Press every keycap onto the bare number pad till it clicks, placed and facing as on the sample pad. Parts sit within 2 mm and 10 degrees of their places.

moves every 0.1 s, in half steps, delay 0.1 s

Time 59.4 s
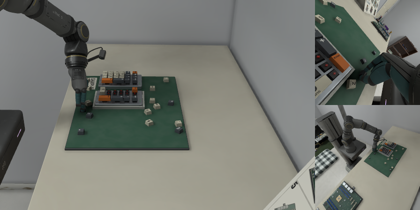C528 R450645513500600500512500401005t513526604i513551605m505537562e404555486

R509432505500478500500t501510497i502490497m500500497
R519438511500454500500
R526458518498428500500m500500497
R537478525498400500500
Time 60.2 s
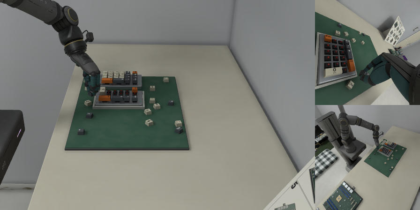C528 R457634518499600500572500431004t513527604i514550605m505537556e391550482

R549498537500358500500m500500498
R546498533500370498500
R542498528503386496500
R539496524503398496500
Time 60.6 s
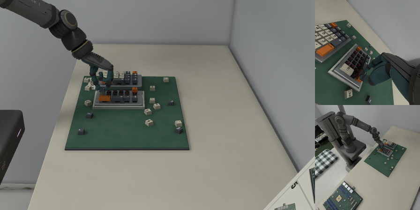C528 R464634525498600499600502500004t513527604i514550605m505537554e385549480

R539498522503404496500e549508470
R541498522503406496500
R543498524505404497500
R544496530504392499500
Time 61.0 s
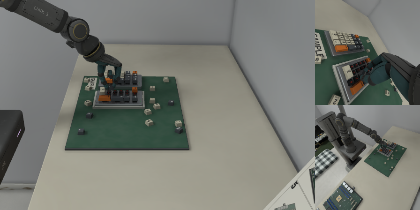C528 R470634529499600498585502552004t513527604i514550605m505537553e391550476

R548496535506380499500
R548498533506378501500
R545502526504388501500t502509497
R534506519504412501500
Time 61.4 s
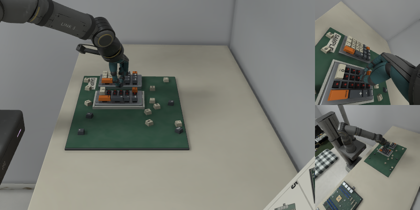C528 R476634534500600499540501592004t513527604i514550605m505537553e411560464

R524510514502438500500
R513514508502464500500
R506516503
R502516500
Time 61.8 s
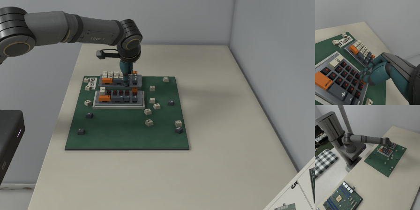C528 R481635537500600500500500600004t513527604i514550605m505537553e425572462

hold
hold
hold
hold
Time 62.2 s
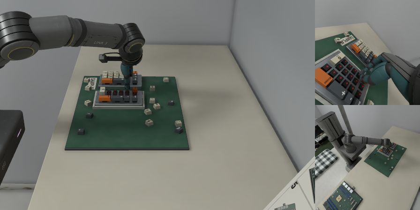C528 R481637537500600500497500600004t513527604i514550605m505537553e426574462

R500506500
R500510500
R500512500
R500512498
R500512498
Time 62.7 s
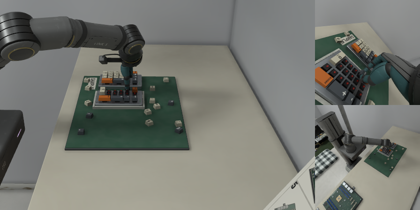C528 R481639537500600500497500600004t513527604i514550605m505537553e427574462

R500514498
R500516498
R500518500
R500518498
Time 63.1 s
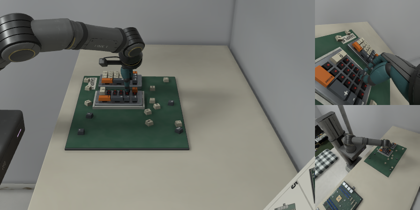C528 R481640537500600501497499600004t514527604i514550605m505537553e427575462

R500518498
R500516498
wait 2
R500506498t500508499i500493498
R500498498t500503499i500498499
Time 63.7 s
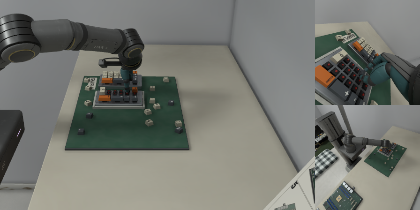C528 R481641537500600501497499600004t513527604i514550605m505537553e427575462

R500494498t500499500i500501500
R502490498t500499500
R500478498t500498500i500502500
R499466496500496500500t500497500i500502500
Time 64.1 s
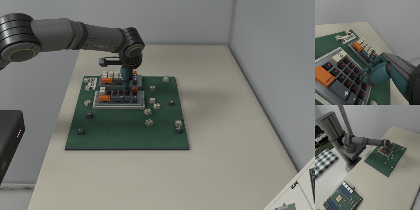C528 R481640537500600500497500600006t513525604i514552605m505537553e427575462

R483468475500474500500i500502500
R465478449500446500500i500503500m500500503
R441488415500408500500i500503500m500499506
R423494388498378500500m500499506
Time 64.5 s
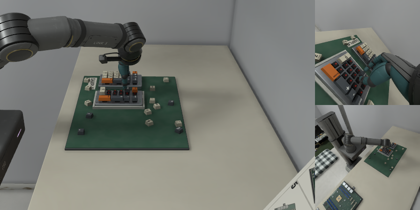C528 R478636533500600500481500598010t513523604i514555605m505537554e426574460

R411498370500358500500t499499501i499502500m500500505
R406502364500352502500m500500504e500522460
R416516377499364504500m500500502e499518467
R429530399497388504500m500500502e498516471
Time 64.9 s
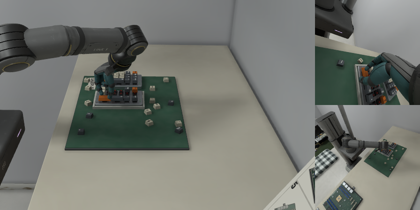C528 R465636514501600501420501560012t512522605i513557605m505536561e426577453

R452534437497426504500
R468530471
R483522492
R490514501
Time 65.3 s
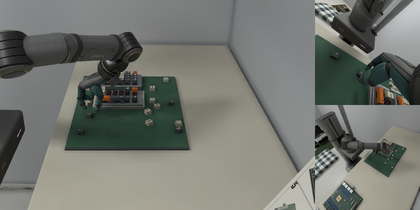C528 R457641504500600501403500524012t512522605i513557605m505536562e426579449

R496508501500498500500
hold
hold
hold
R500506500
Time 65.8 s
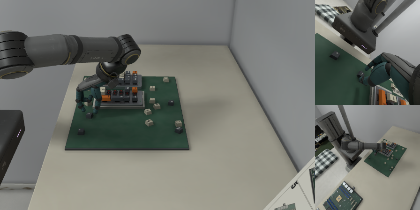C528 R456642504500600500403500523012t512522605i513557605m505536562e426580449

R500514500
R500516500
R500514498
R500508498
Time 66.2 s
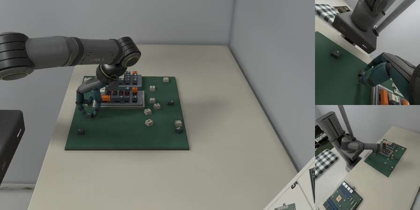C528 R456644504500600500403500523012t512522605i513557605m505536562e426580449

hold
hold
R500500500
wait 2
Rt500506500i500495500
R500500500500498500500
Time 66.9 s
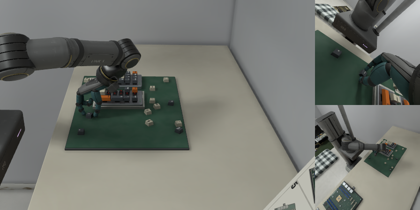C528 R456645504500600500403500523012t512522605i513557605m505536562e427581449

Rt500506500
Rt500506500i500495500
Rt500502500i500498500
R500498498t501505498i501495498
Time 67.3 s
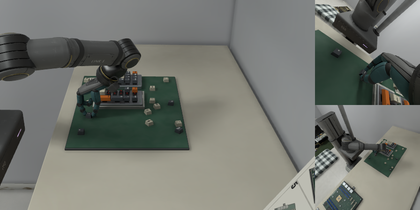C528 R456645504500600500402500522004t512528605i513553606m505536562e427581449

R500492498500502500500t501508497i501492497m500500498
R500482500500504500500t502511496i502489496m500500497
R504468503500512500500t501511496
R509458507500526500500m500500497
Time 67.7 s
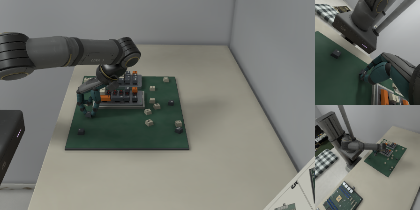C528 R456643504500600500403500523003t513529604i513552605m505536560e426580449

R518450517500554500500t501510497m500500497
R526448528500584500500
R535458537500612500500
R540474544500632500500m500500497
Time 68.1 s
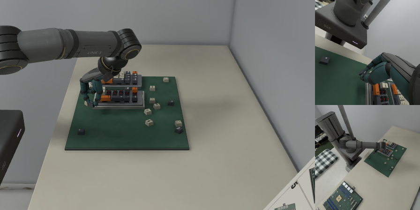C528 R459636507500600500414500551003t513529604i513552605m505536557e424577449

R544486547502644500500
R546492549502648500500
R548496549502650498500
R548500549502652498500m500501498
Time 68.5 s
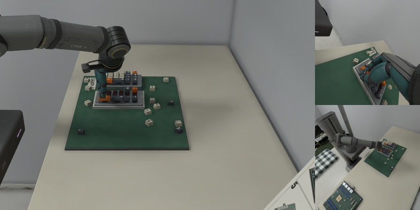C528 R465633515500600499473501596003t513529604i513552605m506537554e415569447

R546502549502652498500
R546506547502650498500
R541504540502634498500
R537500536503616496500
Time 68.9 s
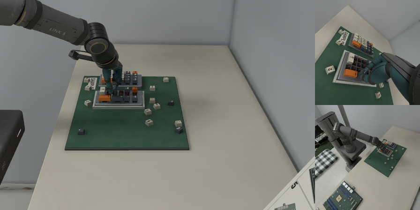C528 R472634523498600498552503585003t513529604i513552605m506538553e403556459

R534494533503602494500
R530494532503594494500
R530494532501592494500
R528496530501586494500
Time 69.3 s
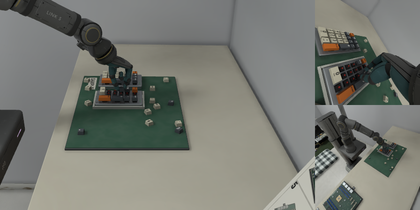C528 R477635528498600500590502544003t513529604i513552605m506538553e397552476

R525498524499574494500
R520502517499554494500
R513510510499534496500
R508514503
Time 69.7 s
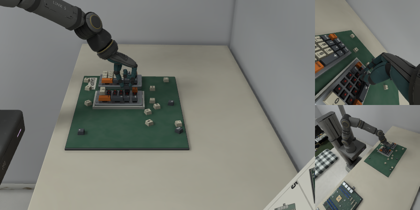C528 R481635532500600500600500508003t513529604i513552605m506538553e398553484

R504514501500506500500
hold
R500506498500500500500
hold
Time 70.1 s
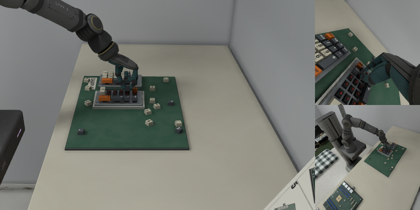C528 R481637532500600500600500503003t513529604i513552605m506538553e400554486

hold
hold
R498504498500496500500
R498508498500494500500
R498510498
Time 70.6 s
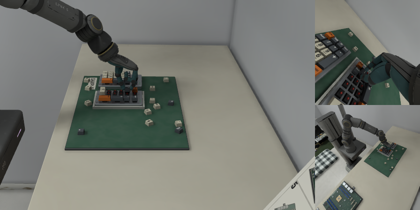C528 R481637532500600500600500503003t513529604i513552605m506538553e400554486

R500512498
R500514498
R500516498
R500516498
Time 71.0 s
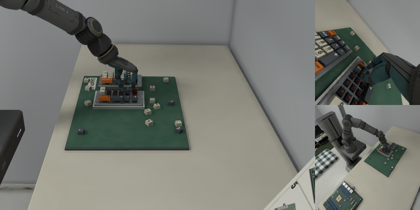C528 R481639532500600500600500505003t513529604i513552605m506538553e400554486

R500516500
R500516500
R500516500
R500516498
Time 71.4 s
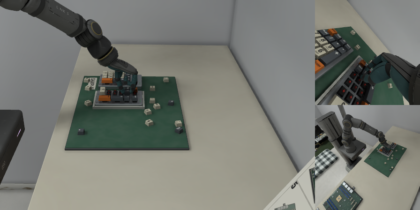C528 R481641532501600500600499505003t512529604i513552605m506538553e401554487

hold
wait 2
R500506498t501505499i501495499
R500498498t500499500i500499500
R500494500i500501500
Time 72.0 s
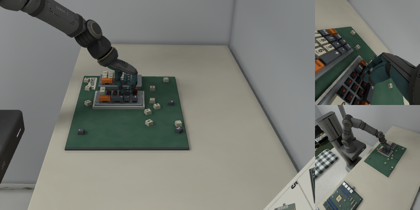C528 R481641532500600500600500506003t513529604i513553605m506538553e401554487

R502488500t500498500i500501500
R500476500t500497500i500502500
R504466503t500497500i500503500
R522470519t500496500i500502500m500500501
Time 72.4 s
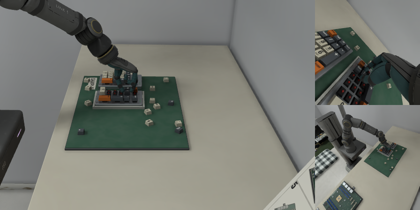C528 R481639532500600500600500506007t512526604i513554605m506538553e400554486

R545480541t500496500m500499505
R569492568m500498506
R583496584i500501500m500499506
R585502587m500500505
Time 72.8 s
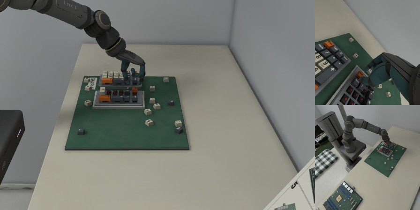C528 R488635539500600500600500505011t512522604i513556605m506536557e404556488

R576506577m500501503
R553520552m500500502
R531530527m500500502
R517532506
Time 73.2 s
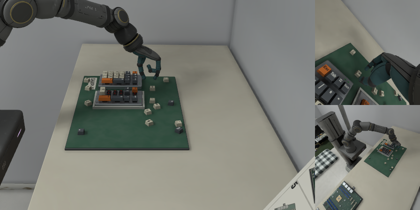C528 R499637551499600499600501505012t512522604i513557605m506536561e416567496

R510528497
R509518495
R507512495
Re507506495
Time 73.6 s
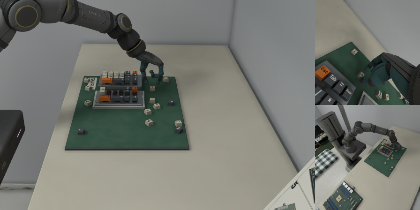C528 R501641551500600500600500506012t512522604i513557605m506536562e418569498

R503502496
hold
R500498498500502500500
R500498498
